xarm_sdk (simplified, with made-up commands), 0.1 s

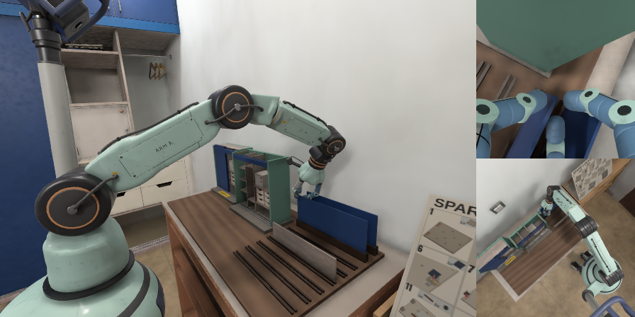R 653 35 149, 0 50 -87, 100 1 0, 19, tips 0 -18 146, 15 9 146, -15 9 146. Base. Camera 68 -535 476, 48 85 -21, 86 -50 -8
arm.set_servo_cartesian([653.1, 35.4, 148.6, 179.8, -29.9, 90.7])
arm.set_gripper_position(114)
arm.move_thumb(0.0, -17.8, 146.3)
arm.move_index(14.7, 8.5, 146.1)
arm.move_middle(-15.4, 8.8, 146.4)
base.move(0.0, 0.0, 0.0)

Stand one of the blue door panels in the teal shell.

arm.set_servo_cartesian([653.1, 35.4, 135.6, 179.8, -29.8, 90.7])
arm.move_thumb(0.0, -18.6, 146.4)
arm.move_index(14.8, 8.0, 146.1)
arm.move_middle(-14.8, 8.4, 145.8)
